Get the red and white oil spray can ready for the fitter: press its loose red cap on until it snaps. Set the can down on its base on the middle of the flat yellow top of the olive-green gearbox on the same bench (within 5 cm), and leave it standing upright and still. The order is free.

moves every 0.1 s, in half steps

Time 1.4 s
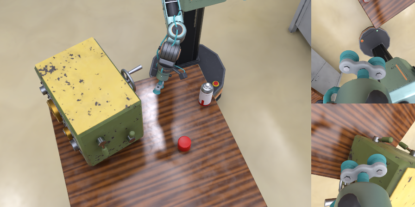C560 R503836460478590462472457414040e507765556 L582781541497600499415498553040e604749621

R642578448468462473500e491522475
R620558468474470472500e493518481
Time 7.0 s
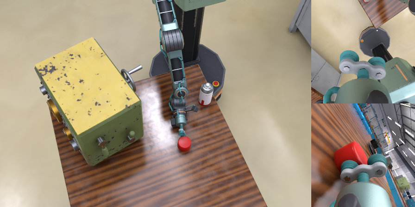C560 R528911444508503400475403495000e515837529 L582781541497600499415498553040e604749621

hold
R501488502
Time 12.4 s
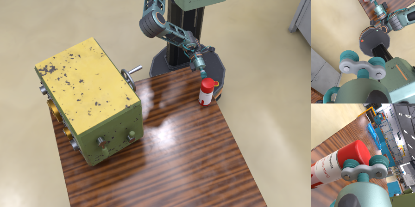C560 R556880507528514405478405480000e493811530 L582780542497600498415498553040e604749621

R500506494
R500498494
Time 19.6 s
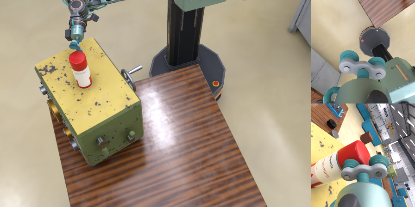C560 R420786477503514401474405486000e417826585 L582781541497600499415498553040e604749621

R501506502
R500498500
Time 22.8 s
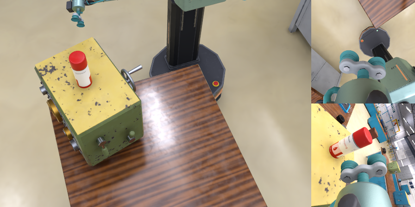C560 R419783510503522403475406478040e413828597 L582781541497600499415498553040e604749621

hold
R502500499
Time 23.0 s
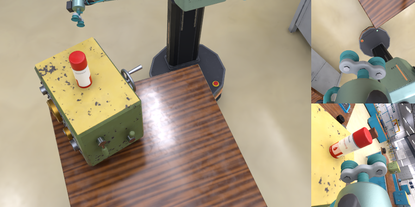C560 R419783510503522403475406478040e413828597 L582781541497600499415498553040e604749621

hold
hold
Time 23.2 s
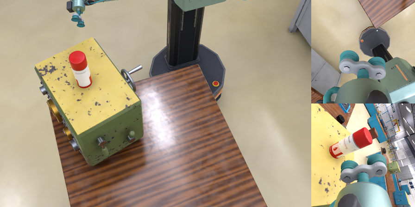C560 R419783510503522403475406478040e413828597 L582781541497600499415498553040e604749621

hold
hold
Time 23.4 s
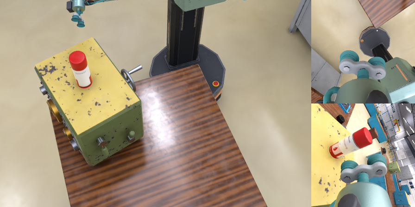C560 R419783510503522403475406478040e413828597 L582781541497600499415498553040e604749621

hold
hold
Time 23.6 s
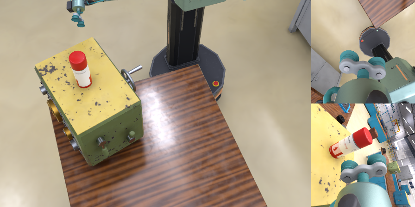C560 R419783510503522403475406478040e413828597 L582781541497600499415498553040e604749621

hold
hold
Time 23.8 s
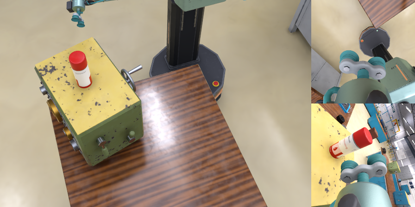C560 R419783510503522403475406478040e413828597 L582781541497600499415498553040e604749621

done
